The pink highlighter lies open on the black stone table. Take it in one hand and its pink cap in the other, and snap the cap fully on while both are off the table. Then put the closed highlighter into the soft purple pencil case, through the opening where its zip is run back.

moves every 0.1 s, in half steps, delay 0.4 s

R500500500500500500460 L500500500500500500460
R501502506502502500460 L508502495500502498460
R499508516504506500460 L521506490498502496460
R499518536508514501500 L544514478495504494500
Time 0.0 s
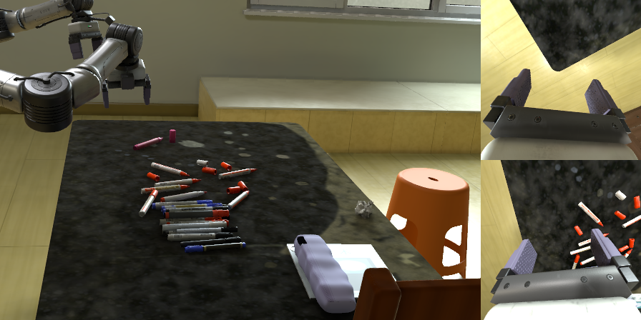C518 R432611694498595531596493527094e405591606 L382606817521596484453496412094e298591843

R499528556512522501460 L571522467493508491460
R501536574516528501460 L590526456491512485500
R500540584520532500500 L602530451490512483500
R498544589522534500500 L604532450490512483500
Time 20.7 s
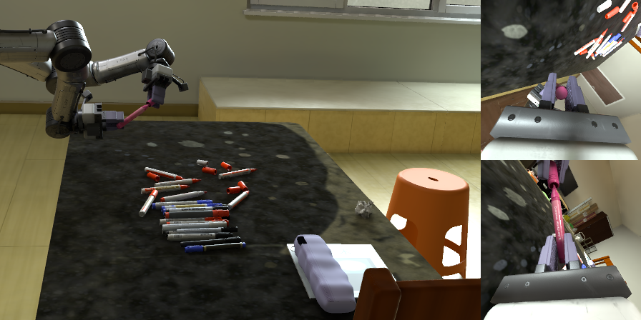C518 R423636739599496517503409459015e397575683 L443629761501572430550439438018e364620797

L480510474
L482510474498502502500
L486512473
hold
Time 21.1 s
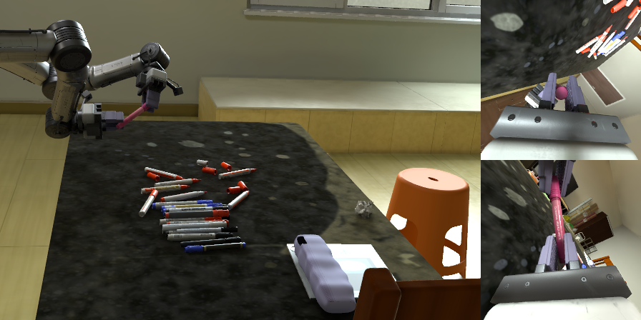C518 R423636738599496517503409459015e397575683 L440631756502572431550439438018e362624797

L490512477
hold
hold
L492510481
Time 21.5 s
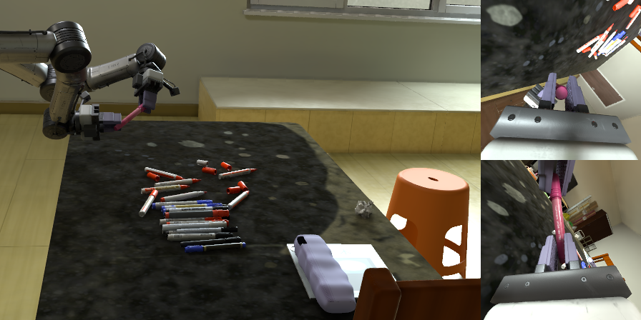C518 R422637737599496514503409459015e397575683 L438631754503572431550439439018e360625797

L495508484
L499506490
L502504496
L506502501
L509500505
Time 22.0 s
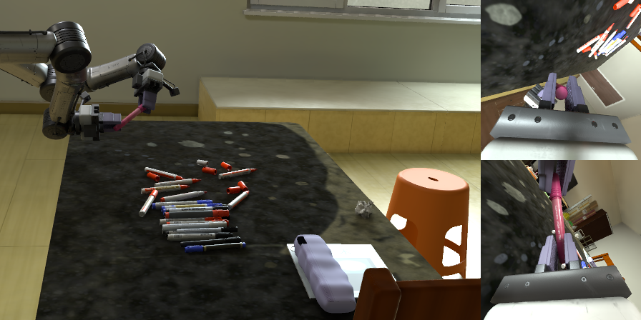C518 R422637737599497514503409459015e397575683 L438631754503572431550439439018e360625797

L507498505
L505498506
hold
hold
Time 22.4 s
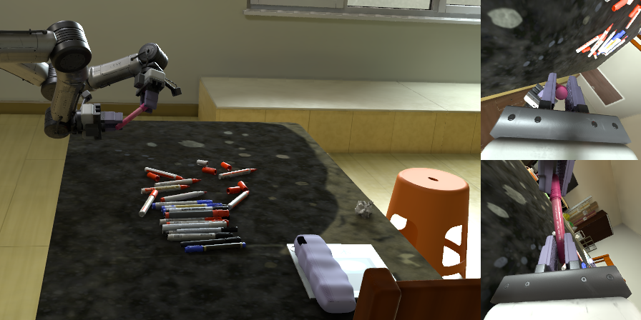C518 R423636738599496516503409459015e397575683 L439631756501571430550439439018e362624797

hold
L502498502502500500524
hold
hold
L500500502
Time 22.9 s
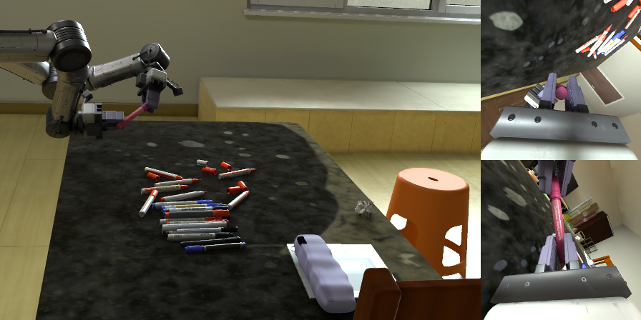C518 R424636739599496516503409459015e397575683 L440631756501571430550439439018e362623797

hold
hold
hold
R495502494 L507496509
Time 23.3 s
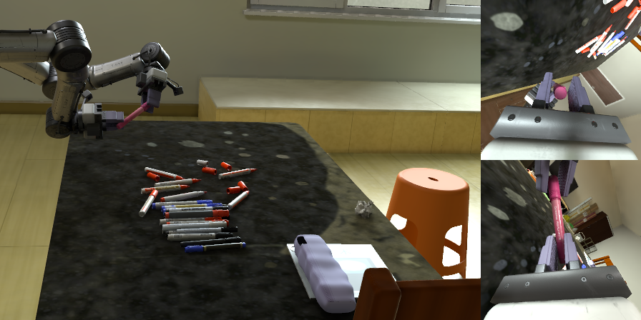C518 R423636739599496517503409459015e397575683 L440631756501572430550439439034e362623797

R493504489 L516492519
R490506479504502504500 L529484532500504496500
R489504471509506507500 L537482537501510490500
R497498470513510511500 L534488521504516480500
R506494475519512514500 L524496498508522473500
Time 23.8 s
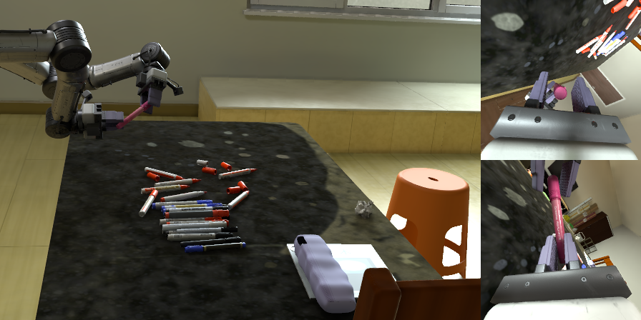C518 R423636738599496517503409459015e397575683 L440631757501572430550439438042e362623797

R510490477522514518500 L517502484507524469500
R510490477524514520500 L517502484507526469500
R512488477526514522500e517494462 L517502486507526469500
R512488477526516522500e513482469 L519500486507526469460e509498487
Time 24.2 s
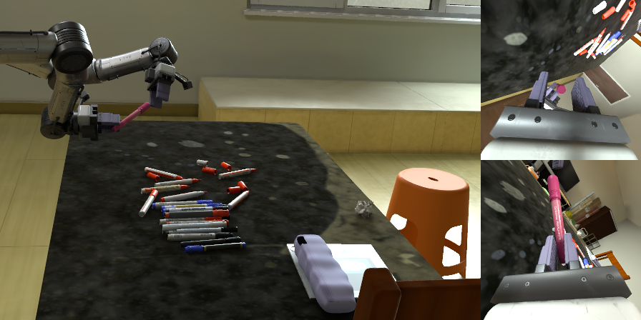C518 R421637733599499513506411454015e399575680 L447628763502572431542437435042e367616796

R512488477524516522500e508472475 L519502486507524469460e507504487
R510490477524516520500e506472479 L517504484505524469460
R510486477526516520500e509474469 L517500484505524467500
R510488479526516522500 L519502484507526469462
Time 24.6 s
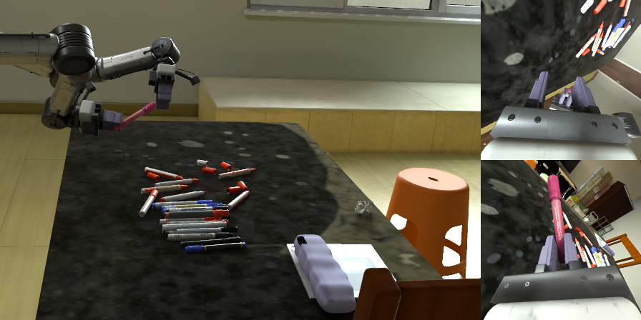C518 R424634728599514503513423437015e403573670 L451628760506576435512435425042e369614794

R510488477526516522500 L519502484507526469500
R510488477524514520500 L519498484507526469500
R510490477524514520500 L517500484507524469500
R508490479524516520500 L517500486507524469500
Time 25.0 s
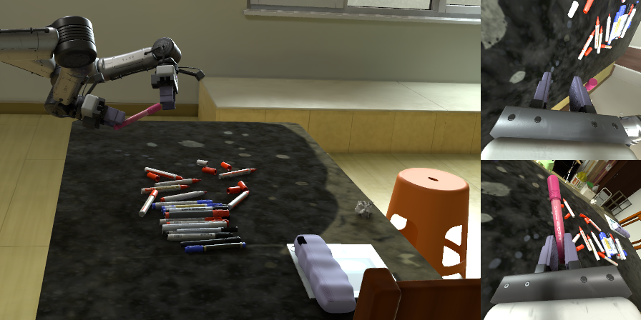C518 R426632724596527496515435425015e405569666 L454628757511576436487438423029e370615792

R508488479526516522500 L519502486505524469500
R510488479526516522500 L519500484505526469500
R510488479526516520500 L519500484507526469500
R508488479524514520500 L517500484507524469500
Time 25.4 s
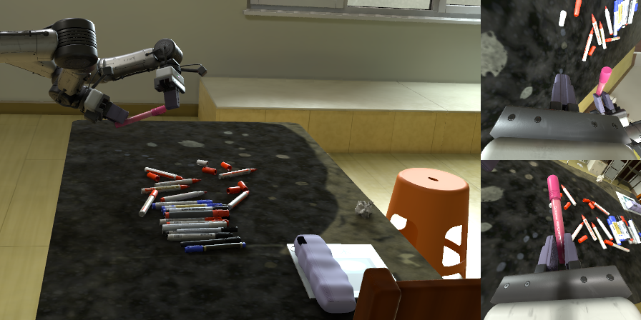C518 R428630720590542493515452414015e408569656 L458628754516577438461448424000e372614791

R508488481526514520500 L517502484507524469500
R508488481524516522500 L517502484507526469500
R508490481524514520500 L519500484507526469500
R509490483522514518500 L519500484505524469500
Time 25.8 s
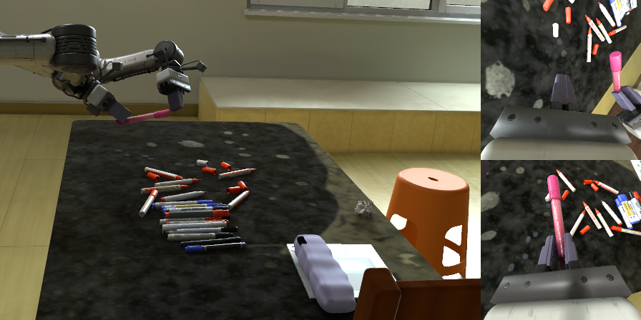C518 R430628715582557491510471405015e409570646 L461628751522576439438462431000e373614789

R507492485517510514500 L517500486505522471500
R503492490513508511500 L513502487506520475500
R501494494509506507500e499496486 L509500491505514484500
R502498496507504505500 L505500493501510490500
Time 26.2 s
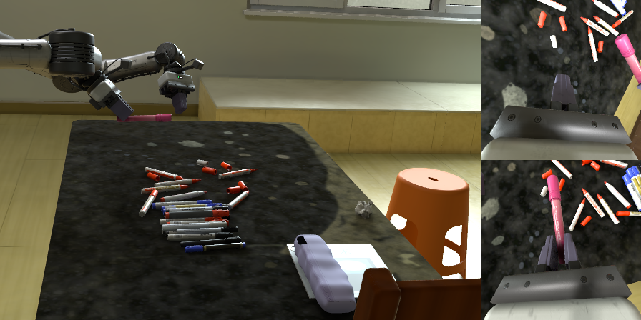C518 R431625711572570494503488401015e410571636 L465629748527574438420481443000e374614787

hold
hold
hold
hold
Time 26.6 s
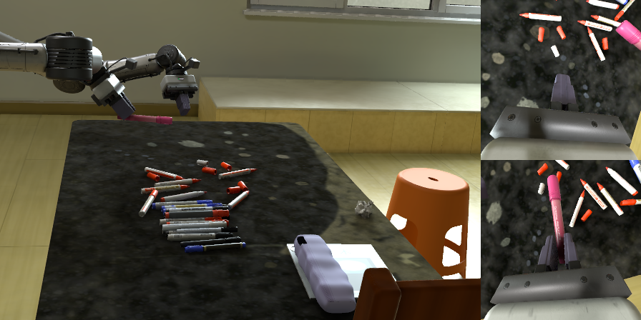C518 R432624709565576497498499400015e410572631 L468629745531571437411498454000e375614785

B502500497
B506500492
B512500485
B517500479
B522501473
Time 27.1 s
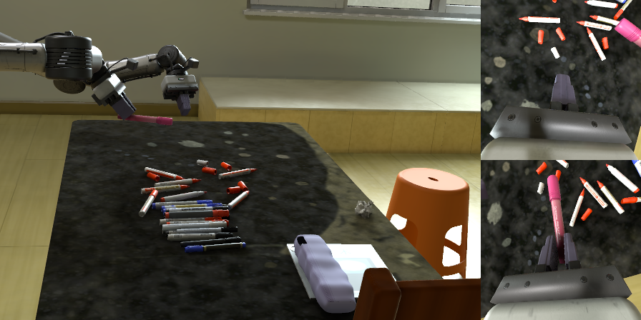C518 R432624709564577498497500400015e410572630 L468629745531571436410500456000e375614785

B527501468
B532502462
B537503456
B542505451
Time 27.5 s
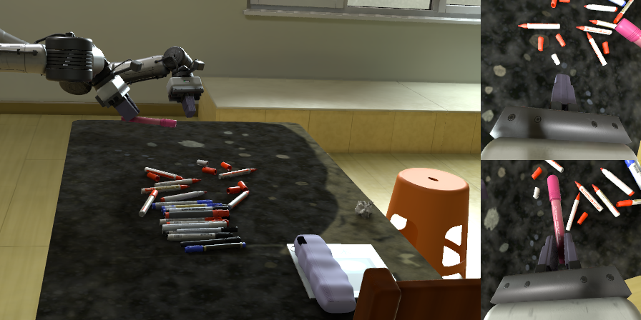C518 R437624705564577496493500400015e412572626 L474629739528571435409500459000e382614783

B547507446
B552509442
B556512438
L502498498500500498500 B560516434
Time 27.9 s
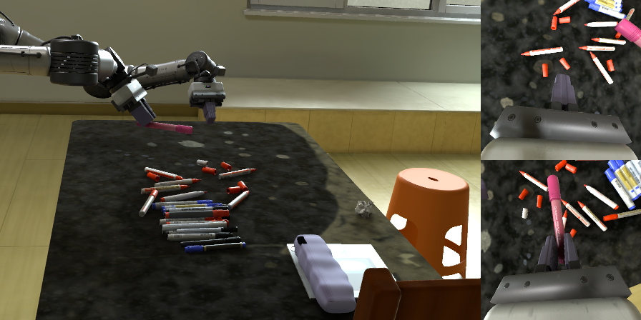C518 R450624693563577489483500401015e417572617 L490629723521571433405499469000e404614776

L502498500 B563520431
B566525428
B567529426
B568533424
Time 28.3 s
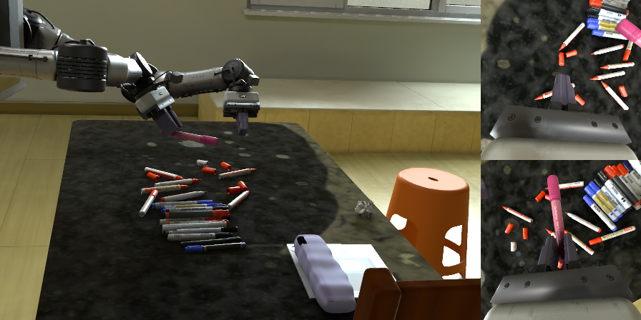C518 R471624671560577478465500406015e426572602 L516629694509571430401500487000e446614760

B567537423
B566542422
B564546422
B561549422
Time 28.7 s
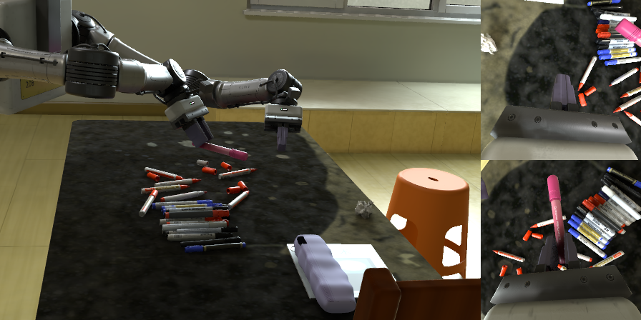C518 R489624652555577467449500414015e431572594 L538629667496571429400500505000e475614747

B558551423
B553553424
B548555426
B544555428
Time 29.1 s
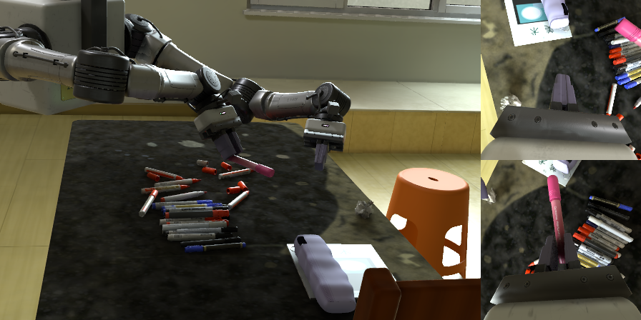C518 R506624631547577456431500427015e437572587 L557629634481571432404500527000e514614727

B539554431
B534552434
B529550437
B524547441
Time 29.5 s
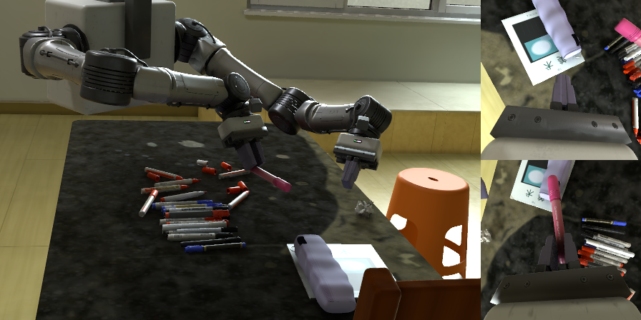C518 R517623614536577447417500444015e440572586 L568629606467570437412500547000e545614706

B520544445
B516539450
B513535455
B510531461
